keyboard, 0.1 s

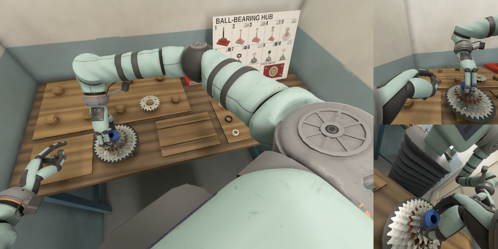R -221 477 252, 1 100 -1, 4 -1 -100, 38, tips 13 14 104, 18 64 105, 3 64 105. L -294 440 151, 46 71 54, 61 19 -77, 0, tips 28 -65 80, 24 -92 101, 4 -34 54. Base. Camera 578, 4 84 54, 100 -5 0

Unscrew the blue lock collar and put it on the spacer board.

R> s1 q11 x15
